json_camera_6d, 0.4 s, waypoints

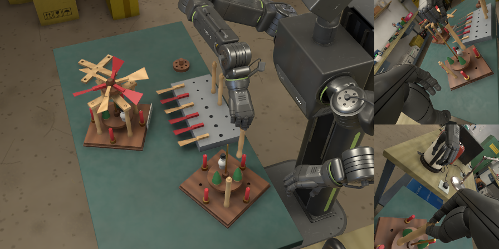R 160 2 1264, 2 65 76, 20 75 -64, 0, tips 13 29 105, 14 46 106, 5 37 54, -8 35 49, -18 35 44. L 292 163 1136, 1 65 76, 90 32 -29, 36, tips 12 -15 104, 18 -63 105, 3 -64 105, -10 -64 102, -23 -66 92. Base. Camera 1233, -1 -66 -75
{"right": {"position": [0.160, 0.002, 1.264], "rotation": [0.981, -0.161, 0.113, 0.196, 0.745, -0.637], "gripper": 0.000, "thumb": [0.013, 0.029, 0.105], "index": [0.014, 0.046, 0.106], "middle": [0.005, 0.037, 0.054], "ring": [-0.008, 0.035, 0.049], "little": [-0.018, 0.035, 0.044]}, "left": {"position": [0.292, 0.163, 1.136], "rotation": [0.428, -0.686, 0.589, 0.904, 0.318, -0.287], "gripper": 0.036, "thumb": [0.012, -0.015, 0.104], "index": [0.018, -0.063, 0.105], "middle": [0.003, -0.064, 0.105], "ring": [-0.010, -0.064, 0.102], "little": [-0.023, -0.066, 0.092]}, "base": [0.000, 0.000, 0.000]}

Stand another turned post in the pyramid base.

{"right": {"position": [0.193, 0.071, 1.300], "rotation": [0.980, -0.161, 0.115, 0.196, 0.738, -0.645], "gripper": 0.000, "thumb": [0.015, 0.039, 0.102], "index": [0.015, 0.037, 0.103], "middle": [0.005, 0.037, 0.054], "ring": [-0.008, 0.036, 0.049], "little": [-0.018, 0.035, 0.044]}, "left": {"position": [0.292, 0.163, 1.136], "rotation": [0.428, -0.686, 0.588, 0.904, 0.319, -0.286], "gripper": 0.036, "thumb": [0.012, -0.015, 0.104], "index": [0.018, -0.063, 0.105], "middle": [0.003, -0.064, 0.105], "ring": [-0.010, -0.065, 0.102], "little": [-0.023, -0.066, 0.091]}, "base": [0.000, 0.000, 0.000]}
